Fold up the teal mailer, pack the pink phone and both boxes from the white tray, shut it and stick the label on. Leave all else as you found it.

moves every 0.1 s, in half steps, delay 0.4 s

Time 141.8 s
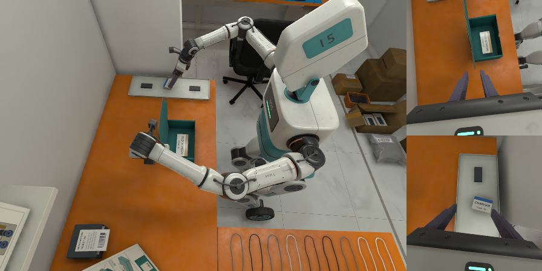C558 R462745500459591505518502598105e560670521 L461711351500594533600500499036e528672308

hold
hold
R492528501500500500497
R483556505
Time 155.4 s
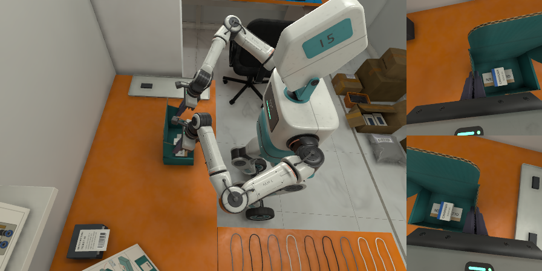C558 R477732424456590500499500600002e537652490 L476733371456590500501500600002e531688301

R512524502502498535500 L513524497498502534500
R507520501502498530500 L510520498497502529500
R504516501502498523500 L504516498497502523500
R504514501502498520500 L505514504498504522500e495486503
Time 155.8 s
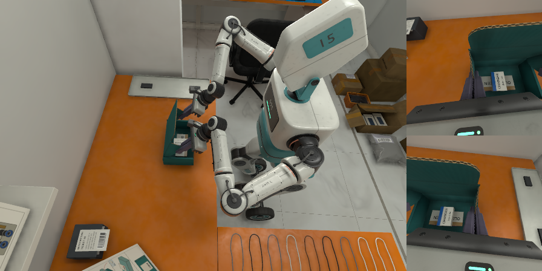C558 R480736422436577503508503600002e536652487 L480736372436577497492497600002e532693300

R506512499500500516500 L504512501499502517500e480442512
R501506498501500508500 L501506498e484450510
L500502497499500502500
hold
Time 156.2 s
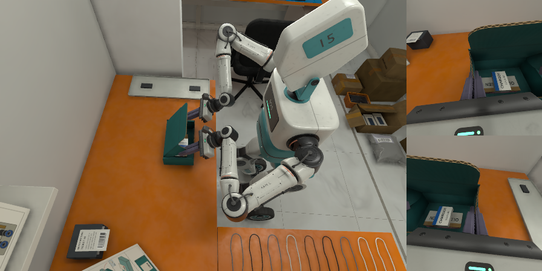C558 R482741423420560502505503600002e532659484 L482741372420560498495496600002e535699298

hold
R500500500500500500515
hold
hold
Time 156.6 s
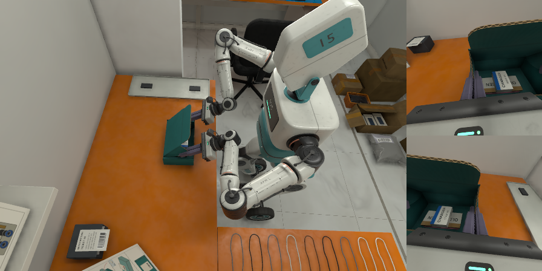C558 R482742423416553502505503600002e530663482 L482743372416554499496497600002e532691299

hold
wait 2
R514496501e501492496
R552490506e501492496
R569488520e504492511 L500500500
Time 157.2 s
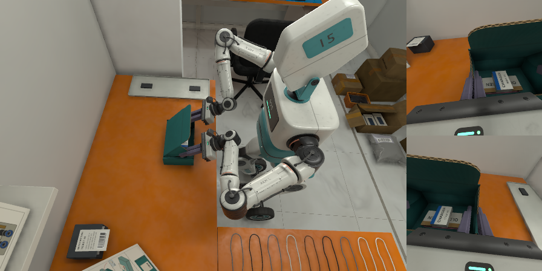C558 R482742423416554502504503600017e530663482 L482742372416554498496497600002e532691299

R547488553e521488550
R515486574504496498500
R489480558511484493500e561472593
R478474534515476491500e568474591
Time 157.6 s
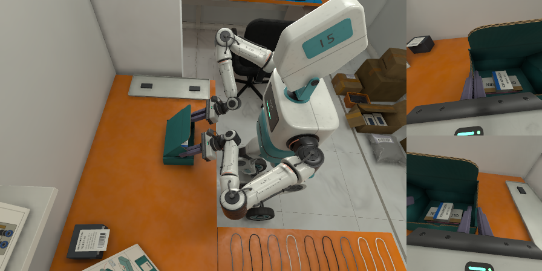C558 R490741423416554502504503600017e530662481 L482742372416554498496497600002e532691299

R476468520518472491500e568480578
R481464511516468493500e568484565
R486460499515468494500e560486553
R491458492514468496500e553490543
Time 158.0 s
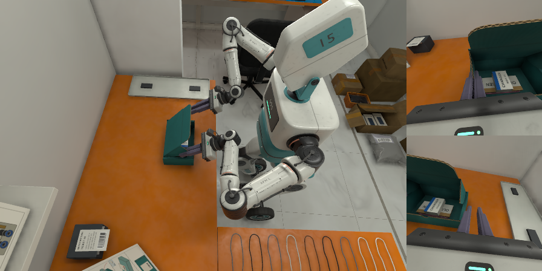C558 R492737436417556498496498600017e539657496 L482742372416554498496497600002e532691299

R493460489514468496500e546492535
R493462489514466496500e543494530
R492464494514466496500e540494524
R488464498514468496500e533494519
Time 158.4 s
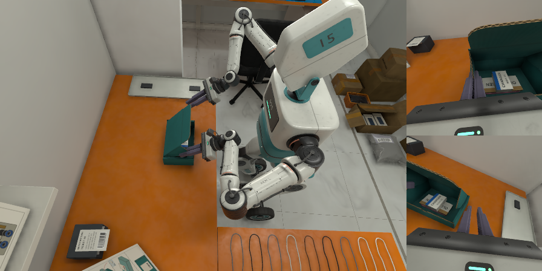C558 R488729437422561486473487595017e553654511 L482742372416554498496497600002e532691299

R483464499512468494500e526494513
R480464496513466493537e515492504
R476464488513466493500e497492495
R478464477512466494500e481490485
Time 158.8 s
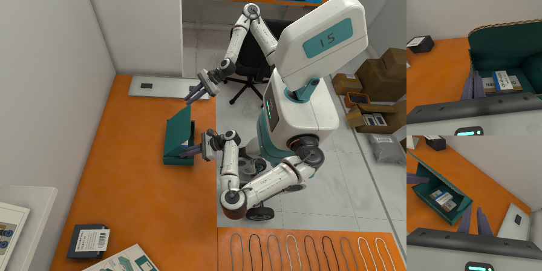C558 R486720436430566474449479584017e563652518 L482742372416554498496497600002e532691299

R480468468511466493500
R483472461512466492500
R489476453510466490500
R494482447510468490500
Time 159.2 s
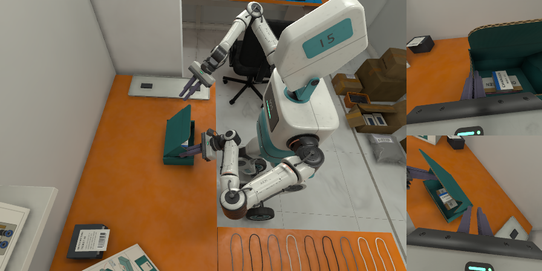C558 R481712434441572464429475566017e565650519 L482742372416554498496497600002e532691299

R499488440510468488500
R504492434509468486500
R508494429509468486500
R509494428509470486500
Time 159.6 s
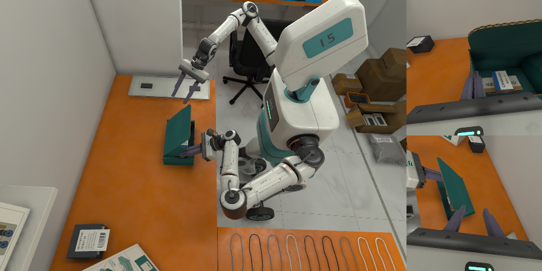C558 R478706424456579457414476544054e558647512 L482742372416554498496497600002e532691299

R509494422510470485500
R511500426509472486500
R516516439506480489500e469502436
R521526458504488495500
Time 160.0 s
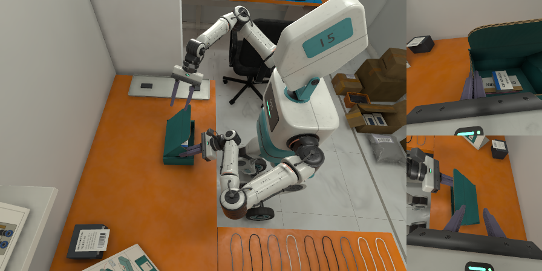C558 R479704410476586454403484520054e546647500 L482742372416554498496497600002e532691299

R526526480505496507500
R531528494506500515500
R531532500508502519500
R524538502510502523500
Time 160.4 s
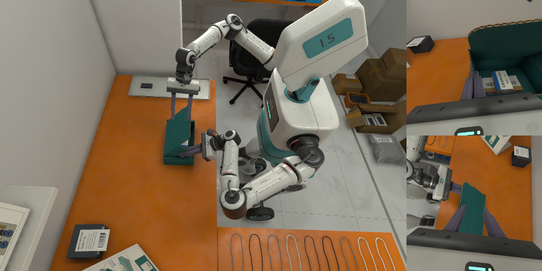C558 R483706395493590457400493502054e536647483 L482742372416554498496497600002e532691299

R514542501514504527500
R506544502516504528500
R496542502516504528500
R493534502514506524500e511464455
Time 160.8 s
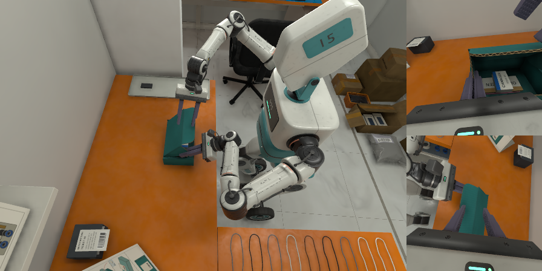C558 R488712393481590461402480501054e538644484 L482743372415553499497497600002e533692299

R496518502508504512500e507476469
R499508502
hold
R499506502500500500500
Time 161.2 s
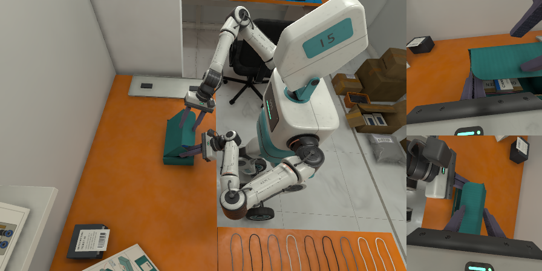C558 R489720393461588472409459500054e541636479 L482743372415553499496497600002e532691299

hold
hold
L500498500498500499515
hold
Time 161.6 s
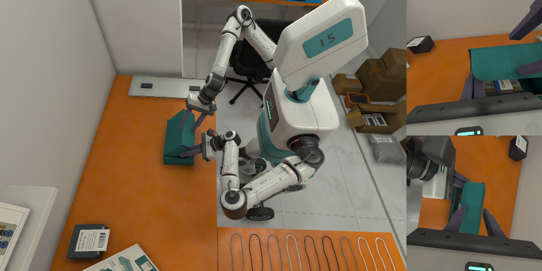C558 R488721393458587474410456500054e542633475 L482743372415553499496497600002e532691299

hold
hold
L516500500
L552494496e496494505
L569490479e502484491
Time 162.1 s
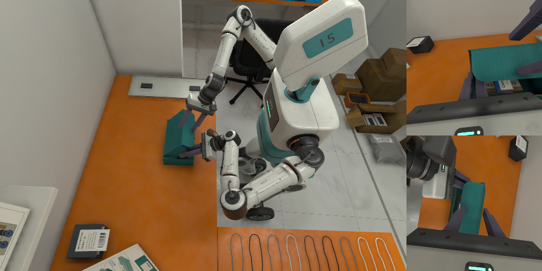C558 R489721393458587474410456500054e542633475 L482742372415553499497497600017e533691299

L545488444e520460460
L509494428504500495500e540438425
L474504446513506484500e560444413
L453510472519512474500
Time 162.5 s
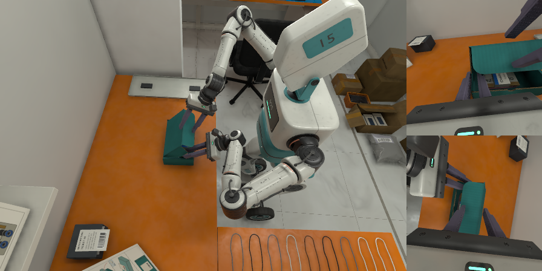C558 R489721393458587474410456500054e542633475 L490741371416554499497497600017e532690300

L444506486523514472500
L443502495524514470500
L439500502524514470500
L436496510524514473513
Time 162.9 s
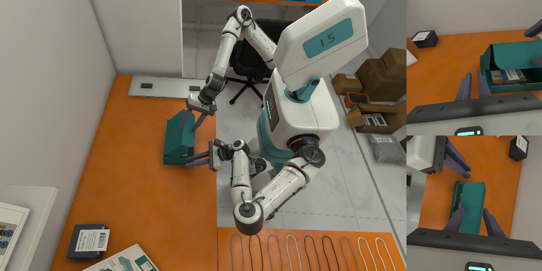C558 R489721393458587474410456500054e542633475 L489741359420560505499491600017e541680286

L436496510523514472500e491474511
L436498510523514472500
L435502520523514472500
L434512534521514471500
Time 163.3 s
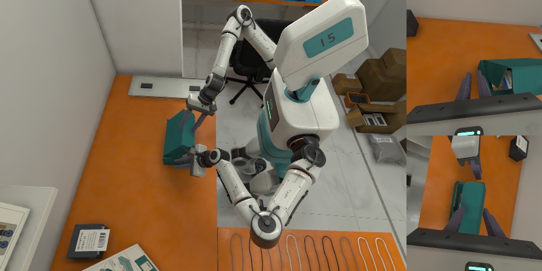C558 R489721393458587474410456500054e542633475 L476741358436573524506473596017e551675276

L433528548520512472500
L439542559519512474500
L453550570516512474500
L474550580517510473500
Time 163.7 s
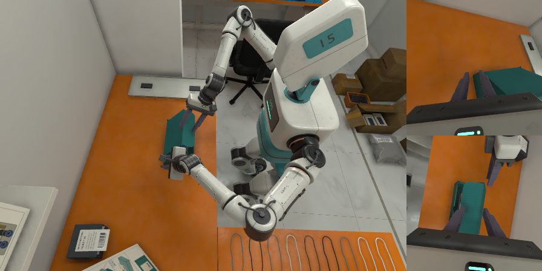C558 R489721393458587474410456500054e542633475 L461741361456579543508456589030e546672280

L509542582515510471500
L535532572513512472500
L541524548506512477500
R496506502502500501500 L537522525501512483500
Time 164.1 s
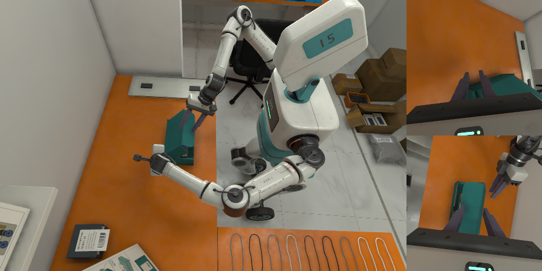C558 R489721393458587474410456500054e542633475 L450750376478579557505442582030e532683299

R498522499505504509500 L521512509
R500536497510506516494 L506504502500502497500
R500538497510506516500
R497536497509506515485
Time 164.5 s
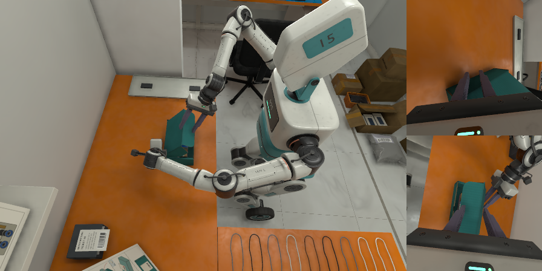C558 R489721393458587474410456500054e542633475 L456756389499577564500436577030e526691316

R496528499506504515500
R497524500504502514500 L502502501
R494522501504504511500e495502471
R494520501502504510500e494504472
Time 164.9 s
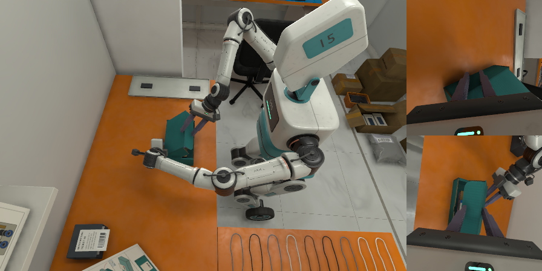C558 R489728393449584482415448500042e542631467 L458757390502577564500436577030e525692319

R500520500e493508484
R503526500499500502497e490512490
R504528501500500500507e489514491
R503528500500500500509
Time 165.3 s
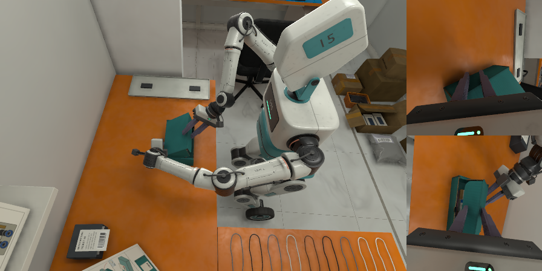C558 R490732393441579486420440500040e541631460 L458757390502577564500436577030e525692319

R503528500
R506524502500500500510
R519510502500500500506
R532500502500500500507
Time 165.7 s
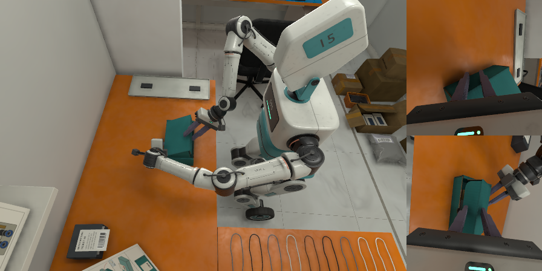C558 R491737393439578487421439500040e540633457 L458757390502577564500436577030e525692319

R528506500
R514520499
R510530498e489514486
R508530499e490514487
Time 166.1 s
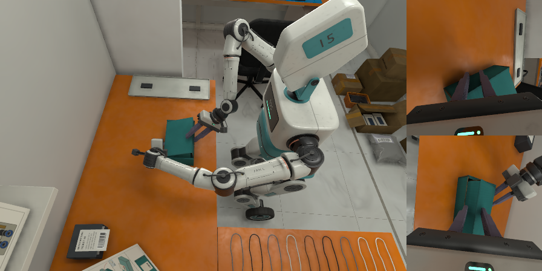C558 R495740393439578487421439500050e538635456 L458757390502577564500436577030e525692319

R506532499e488520490
R506532499e486522491
R503530500e488522493
R503528500e489520494
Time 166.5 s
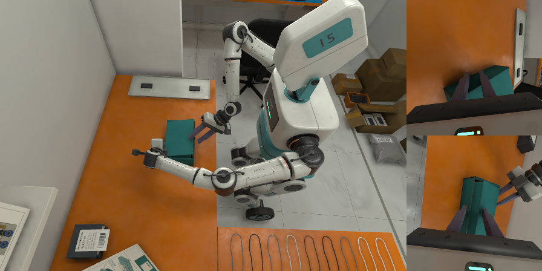C558 R498744393438578487422438500048e537636454 L458757390502577564500436577030e525692319

hold
hold
R500502500
hold
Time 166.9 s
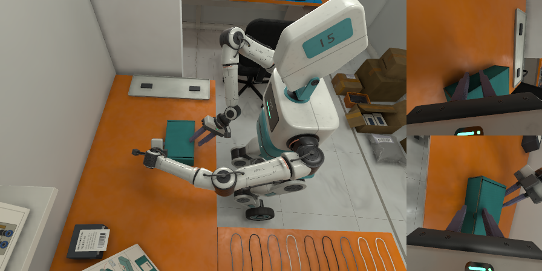C558 R499751393439578486422438500048e534641451 L458757390502577564500436577030e525692319

R500502500
hold
R503498500 L495494496
R512484502 L480472476
R522466505 L464454458497502503500
R525458505 L462460449490506512500
R519462508498500499500 L466476447481512521500
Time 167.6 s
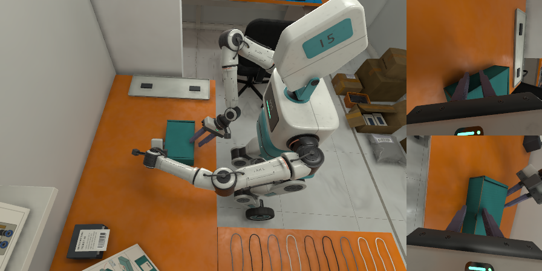C558 R499752393439578486421438500048e534643451 L458757390502577564500436577030e525692319

R504474514498500493500e516474528 L468488444475516524500
R488486521496500489500e514480540 L471490443474516525506
R483490525497500487500e512486546 L477494440475518524500
R483490525497500487500e509492549 L480498435475518521500
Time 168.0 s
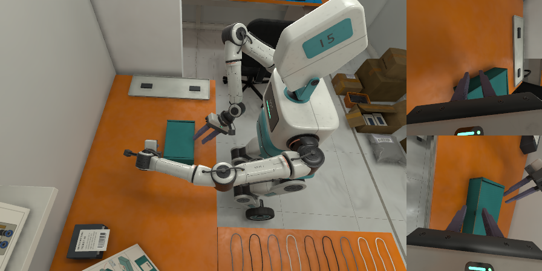C558 R504745394439578486421438500048e536638453 L451749380499580560506440580030e524688322

R483490525497498487500e506504556 L486498435475518521500
R483492525497498487500e502514561 L493500435475520521500
R483490525497500487500e504512555 L493500435475520521500
R483488525496500489500e506514553 L492500437475518521500
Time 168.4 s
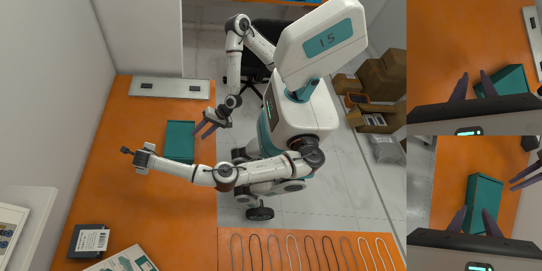C558 R502741398446582484417445501048e539633461 L445748367491589545527459587036e524682319

R483490525494500488500e503522554 L492498437476518520500
R483492525496500486460e505520548 L489496437476520520500
R484492526497498487460 L486496437475520521500
R484490526497498487460 L486496437475518521500
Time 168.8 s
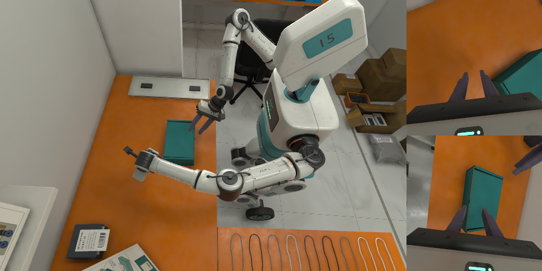C558 R498739404454587482412453502048e540635474 L443747353481594529545482588036e527678311

R483488525497498487500 L485492439475518521500
R483490525497500487463 L484492441475518521500
R483490525497500487500 L484492441475520521500e518482471
R484490526497498487500 L483492438475520521500
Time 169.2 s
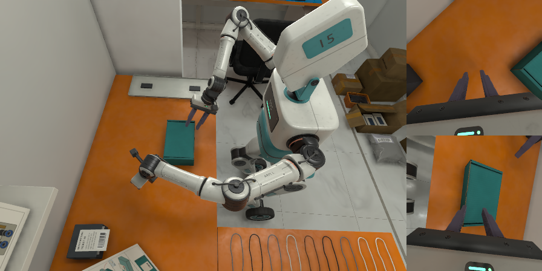C558 R495737409461590479408461503048e542639484 L441747341471594517557503582036e530674302

R484490526497498487500 L482488439475518521500
R483490525497500487500 L481490441475518521500
R483490525496500489500 L481488441477518522500
R483490525496500489500 L483488442477518522500
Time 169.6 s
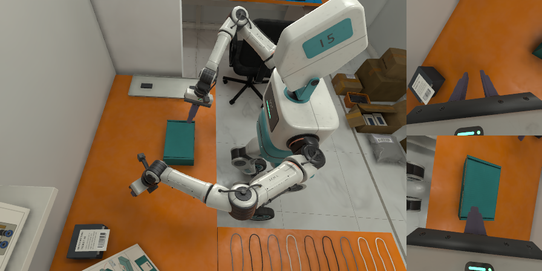C558 R490734415472593476404472503000e543643491 L437745325455589503567531568036e535671295

R483488525497500487500 L483488442475518521500
R483488525497498487500 L483488442475518521500
R484490526497498487500 L483488442477520522500
R484490526497500487500 L483486442477520522500
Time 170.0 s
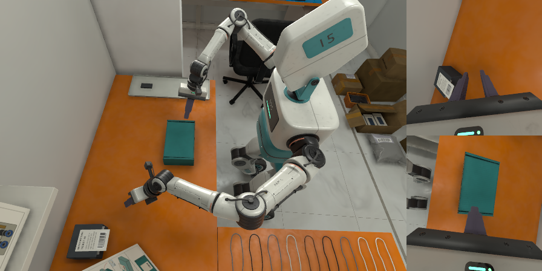C558 R487732420481594473402481503000e543647496 L433742312441580494568554550036e540670288

R483488525497500487500 L483488442475518521500
R485490521498498490500 L481488444475518521500
R491494511499500494500 L483486445477518522500
R497498503 L486486450479516519500
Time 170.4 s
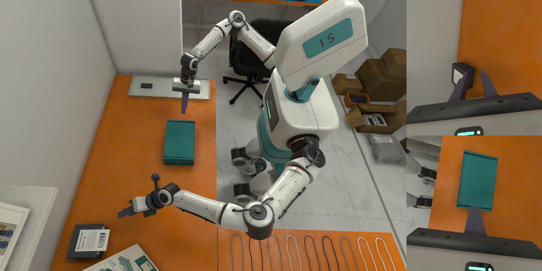C558 R483729426491595471400491502000e542651498 L429740299427568490563572528036e545671282

R500500500500500500500 L493492471488510511500
L496496492496504505500
L498500499
hold
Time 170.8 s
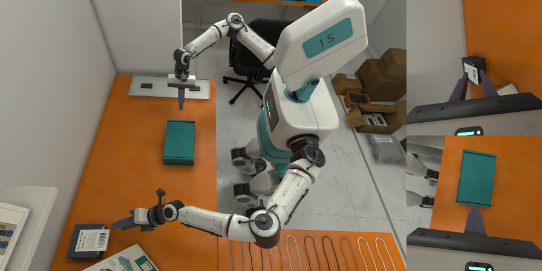C558 R481728429497595469400497502000e541653497 L426737287416553490553585506036e550675276

hold
L497504500
L481526498
L465546495
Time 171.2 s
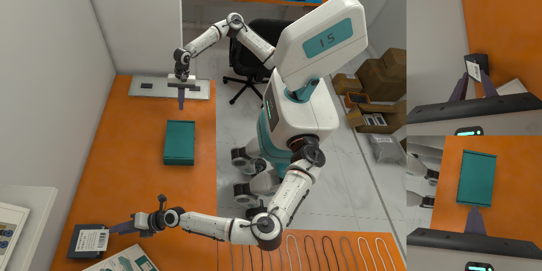C558 R481728430497595469400497502000e541653497 L425736285414550491550587501036e552676275

L460544496
L463526495
L465512495
L470506496
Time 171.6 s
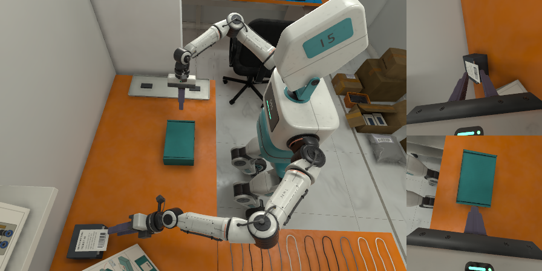C558 R481728430496595469400497502000e541653497 L422740284414550491550587501036e550678276

L481500498
L493498499
hold
L501500498500500500464
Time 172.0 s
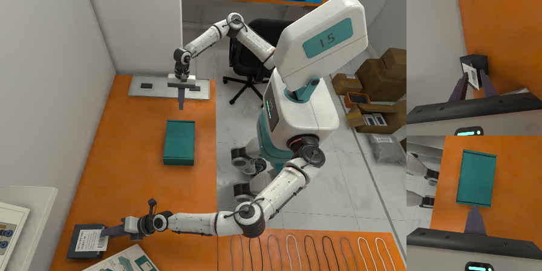C558 R481728430496595469400497502000e541653497 L414745283414550491550587501036e542682284

hold
L500500500
hold
hold
hold
